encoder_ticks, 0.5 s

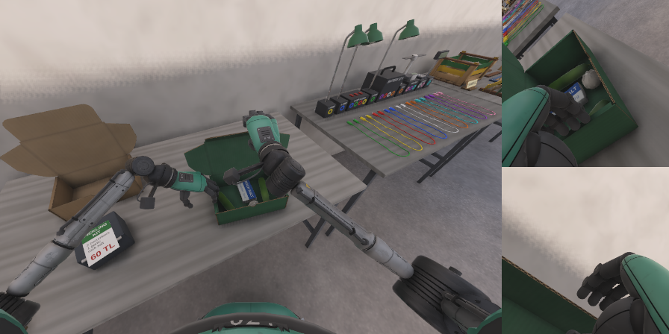R joints 28 25 -47 120 -27 -50 56, 534 4 1076, 76 20 -62, 60 17 78, 36, tips 15 21 125, 21 72 126, 4 73 125, -12 73 122, -27 75 109. L joints 17 40 -21 104 74 -74 -51, 426 162 876, 2 -6 -100, -27 96 -6, 63, tips 15 -8 124, 21 -86 126, 4 -85 125, -12 -86 121, -27 -88 109. Torso joints 320. Base. Head 0 43. Camera 103 0 1378, 70 0 -72, 0 -100 0
2364,2330,1510,3409,1737,1474,2684,36,15,21,125,21,72,126,4,73,125,-12,73,122,-27,75,109,2244,2505,1805,3231,2887,1211,1473,63,15,-8,124,21,-86,126,4,-85,125,-12,-86,121,-27,-88,109,320,0,0,2048,2048,2537

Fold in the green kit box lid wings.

2482,2478,1603,3429,2249,1397,2455,36,15,21,125,21,72,126,4,73,125,-12,73,122,-27,76,109,2255,2497,1787,3214,2869,1204,1480,68,15,-9,124,21,-86,125,3,-97,127,-12,-85,121,-27,-88,109,320,0,0,2048,2048,2537
